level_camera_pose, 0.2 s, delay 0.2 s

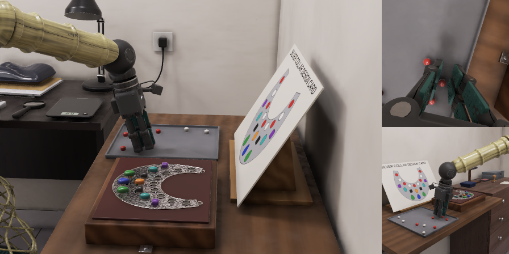R -121 505 1243, 25 97 -2, -6 0 -100, 21. Base. Camera 1380, 0 35 94, 100 -1 0
R470626561525597498494500400021 B500500500

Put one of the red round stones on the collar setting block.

R470627561525597498494500400021
